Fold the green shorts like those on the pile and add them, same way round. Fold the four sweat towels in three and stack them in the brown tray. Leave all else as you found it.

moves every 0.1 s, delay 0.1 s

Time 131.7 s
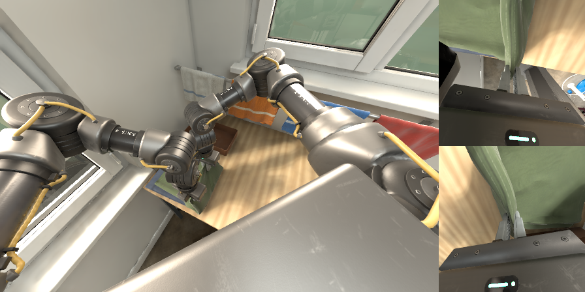C553 R484652333500600499409500541009e533554356 L473648298500600500589500454009e419553302 E475553

B512501541
L501500498 B507500524
hold
R504500500 L503500498
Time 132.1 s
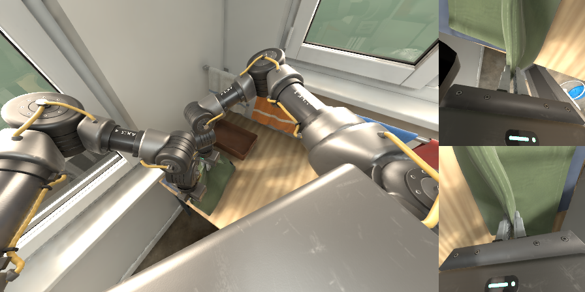C553 R485652333500600499409500541008e534554355 L474648298500600500589500453009e420553302 E475553

hold
hold
hold
R499500501
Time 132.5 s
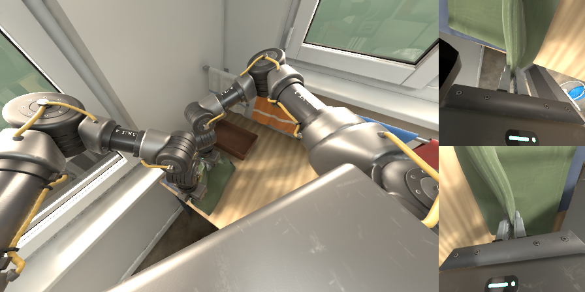C553 R484652333500600499409500541008e533554356 L473648298499600500589501453009e419553302 E475553

hold
hold
hold
hold
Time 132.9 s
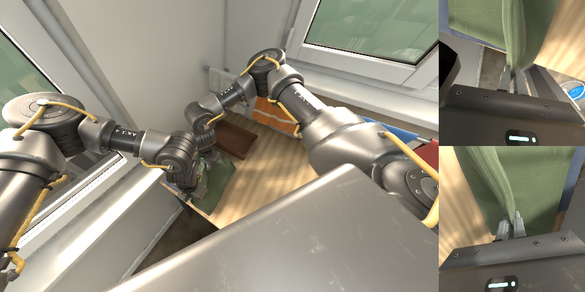C553 R485652333500600499409500541008e533554356 L473648298500600500589500453009e419553302 E475553

hold
R498501503500501500500 L495501505500501500500
R497502506500502500500 L490502511500502500500
R496503509500503500500 L486503515500503500500
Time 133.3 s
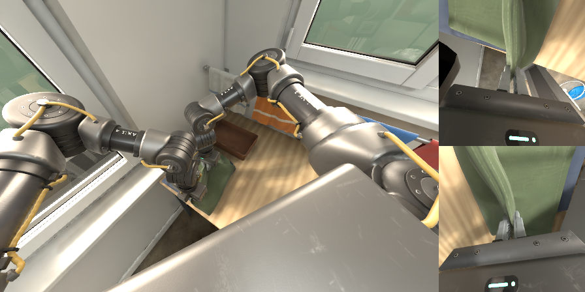C553 R484652333500600499409500541008e533554356 L473648299500600500588500453009e419553302 E475553

R495504510501503500500 L485504515500504500500
R494504510501504500500 L485505516500504500500
R494505510500504500500 L485506516500504500500
R493505510500504500500 L484507516500504500500
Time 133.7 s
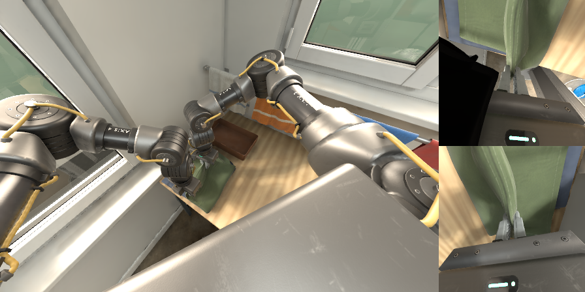C553 R483653337500600500411500545008e533555356 L468649304500600500586500449009e414553301 E475553

R492507510500503500500 L483508516500504500500
R491507510501503500500 L483509515500504499500
R490508510501503500500 L483509514500503499500
R489508509501503500500 L483510514501502500500
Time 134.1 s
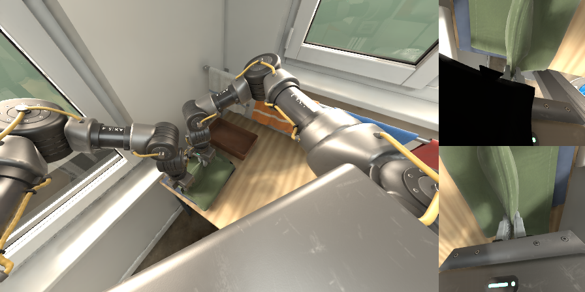C553 R480656341500600500413500550008e531557355 L461652311500600500583500444009e409555300 E475553

R489509509500503500500 L483511514501502500500e493503498
R490510509 L484513513500502500500
R490510509500502500500 L484514513500502500500
R489511508500502500500 L484515512
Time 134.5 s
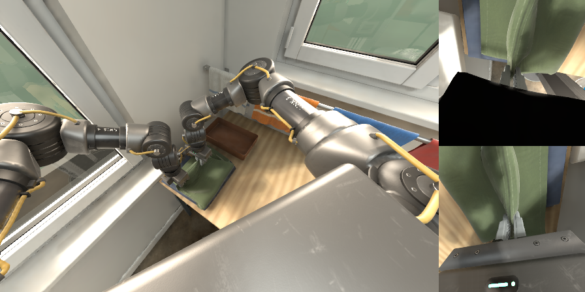C553 R476659345500600500415500553008e527560354 L455656316500600500581500441009e405556298 E475553

R488511508500502500500 L485515511501501500500
R489512507500502501500 L486515510500501500500
R490511508501502501500 L488515509500502500500
R491511507501502500500 L488515508
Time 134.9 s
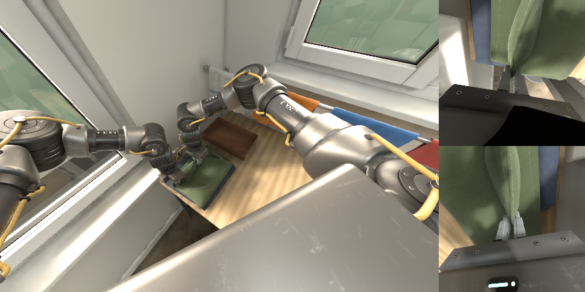C553 R471663348500600500417500555009e524563352 L449662321500600500580500440009e403560297 E475553

R491510506500502500500 L490514507
R494507504 L493510504
hold
hold
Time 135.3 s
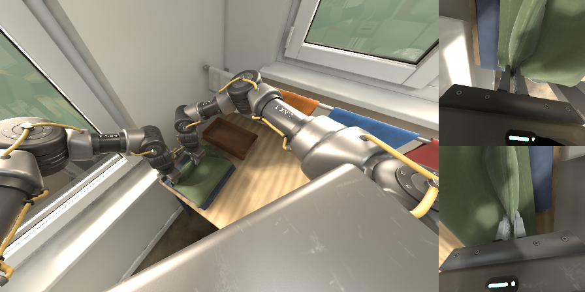C553 R468667350500600500418500557009e520566351 L445667324501600500579499439009e402564297 E475553

hold
hold
R500500500500500500510 L500500500500501501510
R500501500500500500513 L500501500500501501514
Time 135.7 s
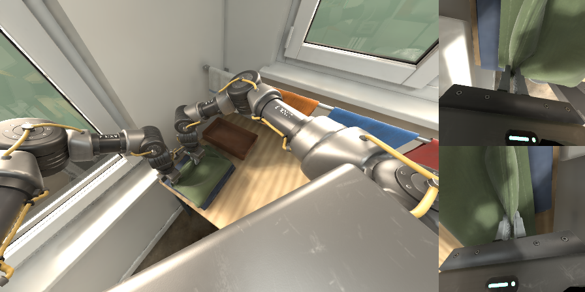C553 R468667350500600500418500557009e520567351 L445667324500600500579500439009e402564297 E475553

R500502501 L499502501
R499502502 L498501501
R494500504501501502500 L495500503501500502500
R490499507503500503500 L492499506503500503500
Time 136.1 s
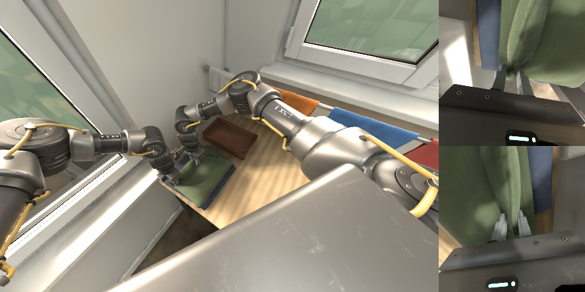C553 R468668351500600500418500557022e520567350 L445668324499600500579500438023e403564297 E475553

R487499509504500505500 L489499508504500505500
R486499511504500506500e499497500 L488499508504499505500
R485499512504500506500 L488499508504499506500
R484498513504500506500 L488499509504499506500
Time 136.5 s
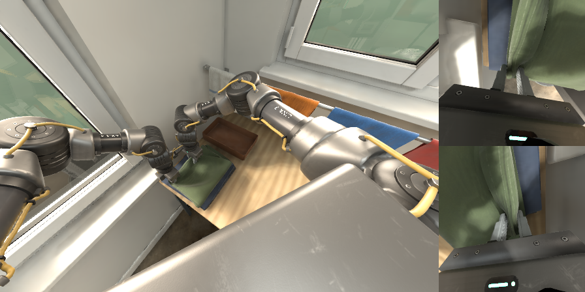C553 R463668355493600505419492557022e519567350 L440668327493600505579508439023e403563297 E475553

R484499512504500505500 L488499509504499505500
R484499512503500505500 L487499509503498504500
R485499511502500504500 L488500508503498503500e502496501
R485499510502500503500 L488500507502498503500e502496501
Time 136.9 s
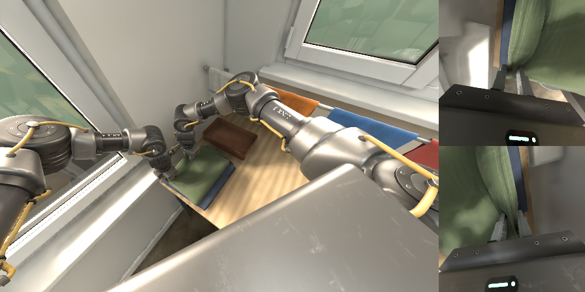C553 R457668359488599509419485557022e518567350 L436668330487599509579515441023e404563297 E475553

R486499510502500503500 L490499507502498503500
R488500509502500503500 L491500506502498503500
R493499506
L498500501
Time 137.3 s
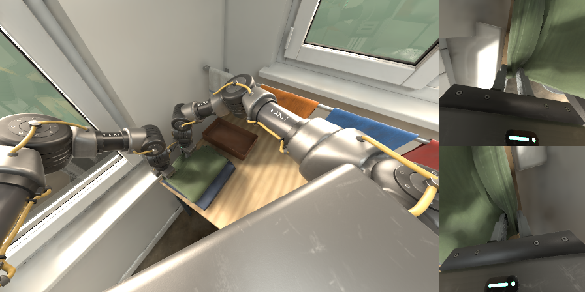C553 R452668363484598511420480556022e516568349 L432668333483598511580520443023e405562298 E475553

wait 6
L500500500
hold
hold
R503499498499500497523 L503499497498500496523
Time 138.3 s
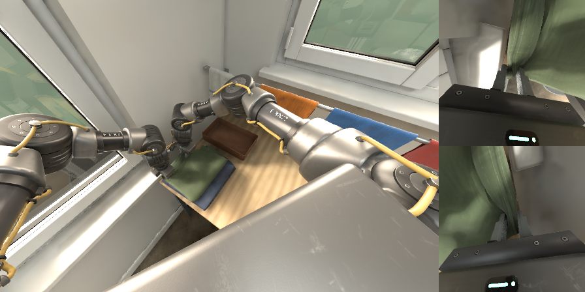C553 R451668363483598512420479556022e515568348 L432668333483598512580521444023e405562298 E475553

R507498495497500494540 L507497495496500493540
R509497493495500492540 L510497493494500491540
R510497492494500491540 L511497492494500491540
R510498493494500491527 L510498492494500492529
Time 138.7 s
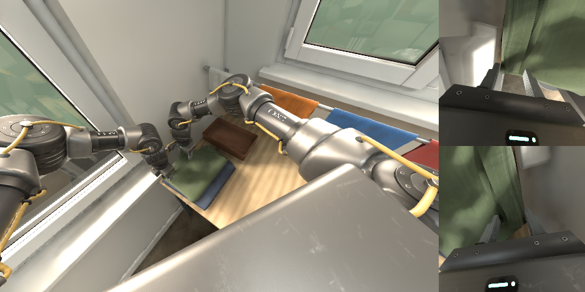C553 R454667361490599507419488557060e513568347 L435667331491599506581511443058e402562297 E475553

R509499494494500492500 L508499494495500492500
R505500497496500495500 L505500497496500494500
hold
hold
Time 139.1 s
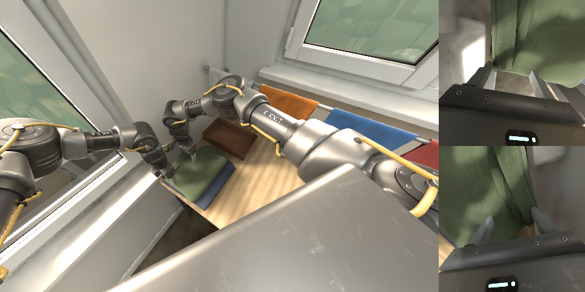C553 R457667360499600501418499557080e509567345 L437667329500600500582500443080e399563296 E475553

hold
hold
hold
hold
R497504500500500499492 L498504502500500501492
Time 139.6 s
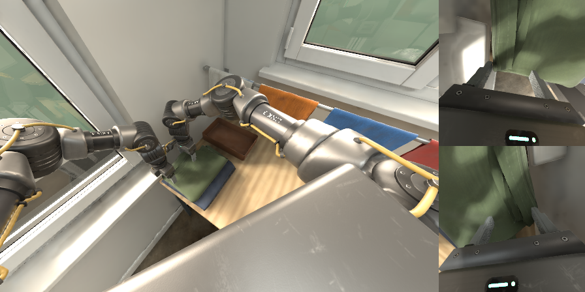C553 R457667360499600501418499557080e508567345 L437667329501600500582499443080e399563295 E475553

R494508501500500499480 L497508504500500501480
R493509502 L495510504
R493507504500500500483 L493508504500500500481
R493504505 L493504504
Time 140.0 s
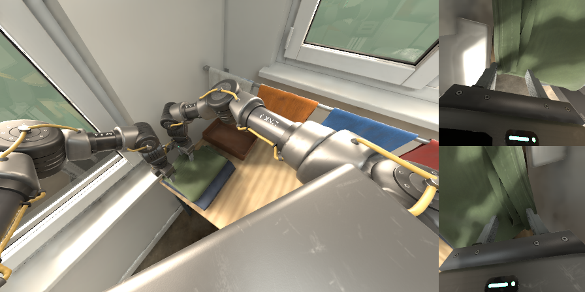C553 R455669360500600500418500557060e505569342 L436669330500600500582500443060e400564296 E475553

R493502504500500500488 L494501504500500500490
R494500504 L494500504501500500490
R494500504500500500490 L494500505501500500490
R494500505500500500490 L494500505500500500490
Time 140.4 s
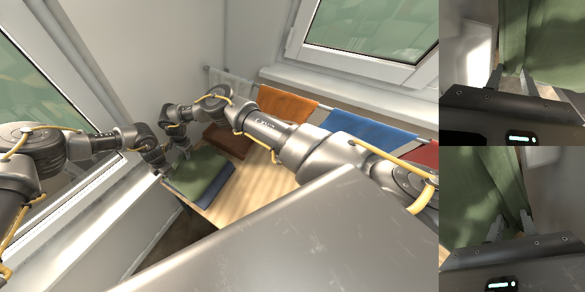C553 R452670362500600500418500557036e501571339 L433670332500600500582500443039e400565295 E475553

R493500504500500500490 L494500505500500500490
R494500505500500500490 L494500504500500500490
R495500504500500500490 L494500504500500500490
R497500503500500500492 L496500502500500500490
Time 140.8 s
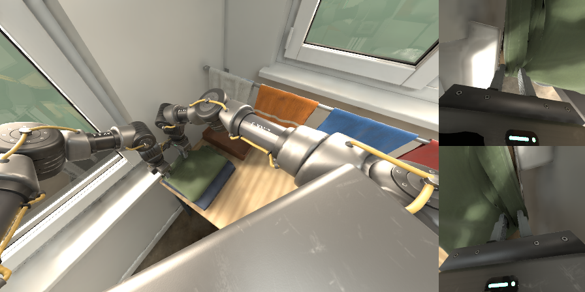C553 R450670363501600500418501557016e497572336 L431670334500600500582500443029e399565295 E475553

R498500500500500500492 L498500501500500500491
R500500500501500500492 L500500500500500500491
L501500500500500500491
R501499500500500500495
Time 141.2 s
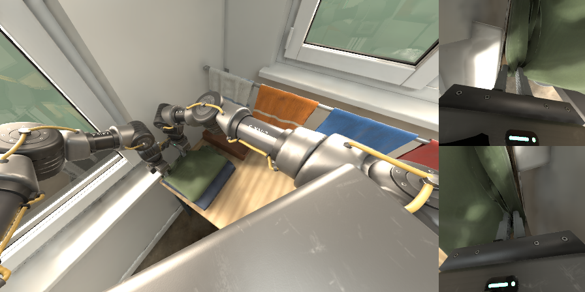C553 R449670364501600500418501557006e495573334 L430670335500600500582500443018e399565295 E475553

L500500500500500500495
R500500500 L500500500500500500495
hold
hold
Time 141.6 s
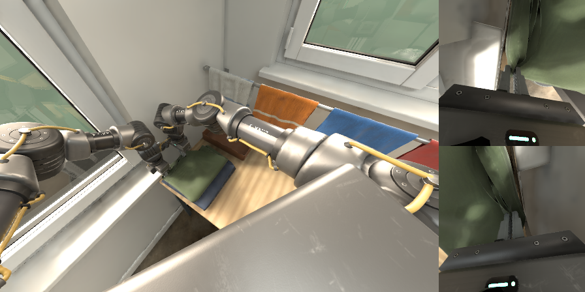C553 R449670364501600500418501557004e496573335 L430670335500600500582500443009e399565295 E475553

hold
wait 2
R502493499500500501500 L501494499
R504487498 L503487497
R506481497 L506482496e498484501
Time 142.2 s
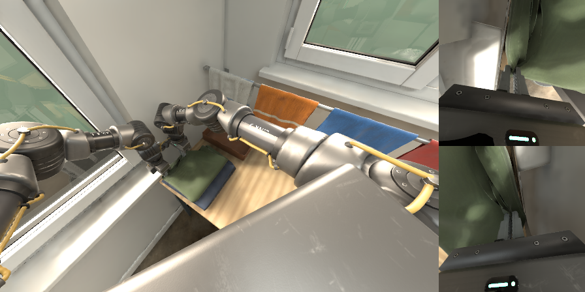C553 R450669364500600500418500557004e497572335 L430669334500600500582500443009e399565295 E475553

R507481495 L508482495
R508480495 L509482494
R509481493 L509483493
R510481493 L511483492
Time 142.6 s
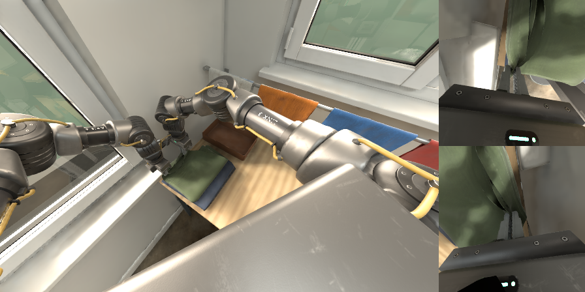C553 R452662362500600500418500557004e503566342 L433662332500600500582500443009e398560295 E475553

R512482492 L512484491
R513483492 L514485490
R514485491 L513487490
R513487491 L514489490
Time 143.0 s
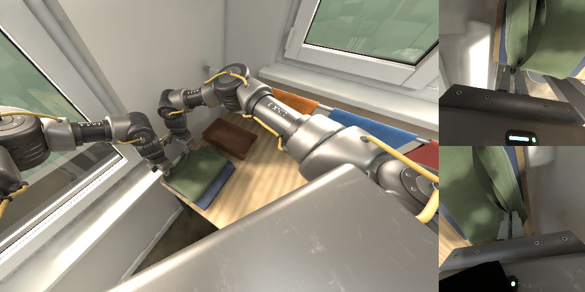C553 R457655359500600500418500557004e510560347 L438656329500600500582500443009e398555295 E475553

R512489492500500500500 L512491492
R507493494 L508494494
L503497497499500500500
hold
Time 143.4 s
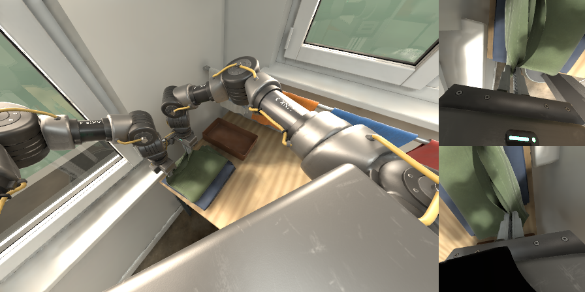C553 R460651356500600500418500557004e515557350 L442653326500600500582500443009e398553296 E475553

R500500500
hold
L500500500
hold
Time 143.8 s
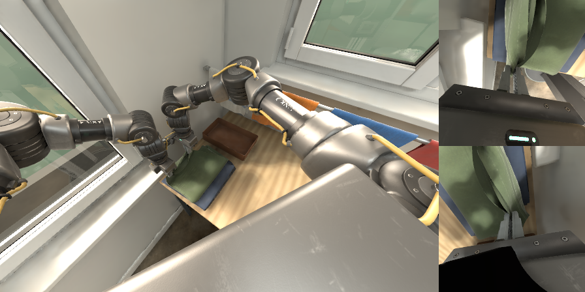C553 R461651356500600500418500557004e516557350 L442653326500600500582500443009e399553296 E475553

hold
hold
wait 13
R505490497e505490504 L505491497
R509481494 L510483493e502486501
